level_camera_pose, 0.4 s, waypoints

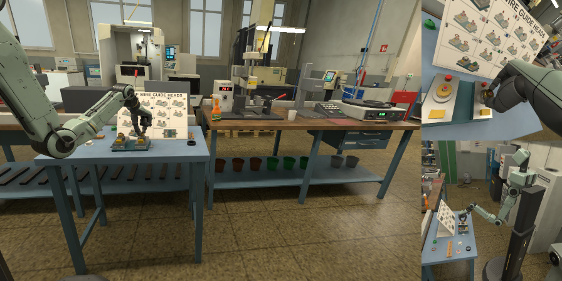R -360 369 1023, 0 100 0, 30 0 95, 11, tips 19 36 148, 20 79 150, 9 54 76, -13 52 67. Base. Camera 1320, 2 37 93, 100 -5 0
R410592506500600500530500595011t500500500i500500500m500500500r500500500 B500500500

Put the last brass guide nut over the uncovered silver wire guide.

R410592506500600500530500595020t500493500i499506500m500498509r500497508
